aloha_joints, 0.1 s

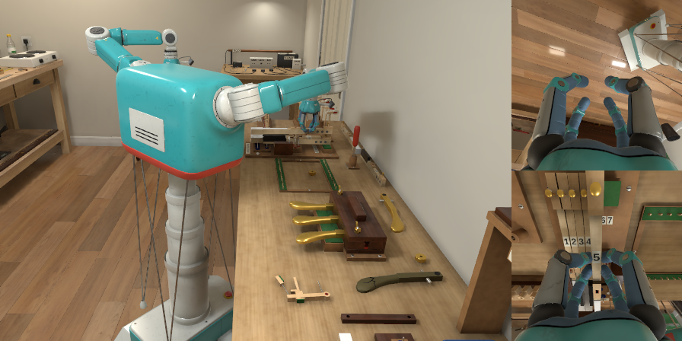R joints 95 42 -90 78 -77 79 54, 534 -154 955, -1 1 -100, -100 1 1, 16, tips 0 -15 121, 14 0 121, 0 15 121, -15 0 121. L joints 85 114 -71 127 -68 90 -41, 301 442 1069, 1 0 -100, 29 -96 0, 35, tips 0 25 123, 25 0 123, 0 -24 123, -24 0 123. Torso joints 435. Base. Camera -756 -1050 1460, 67 62 -41, 68 -73 2
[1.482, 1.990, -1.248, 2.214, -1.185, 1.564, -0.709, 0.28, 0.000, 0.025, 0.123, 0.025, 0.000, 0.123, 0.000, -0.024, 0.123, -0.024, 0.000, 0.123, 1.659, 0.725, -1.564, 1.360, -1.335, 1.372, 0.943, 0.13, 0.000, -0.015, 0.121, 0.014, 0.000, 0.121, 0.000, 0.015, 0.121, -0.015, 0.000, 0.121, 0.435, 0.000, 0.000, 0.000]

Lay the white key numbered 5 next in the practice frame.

[1.482, 1.989, -1.248, 2.214, -1.185, 1.564, -0.709, 0.28, 0.000, 0.025, 0.124, 0.025, 0.000, 0.123, 0.000, -0.024, 0.123, -0.024, 0.000, 0.123, 1.655, 0.721, -1.565, 1.354, -1.337, 1.370, 0.948, 0.01, 0.000, 0.003, 0.109, -0.013, 0.000, 0.102, 0.000, -0.013, 0.102, 0.013, 0.000, 0.102, 0.435, 0.000, 0.000, 0.000]
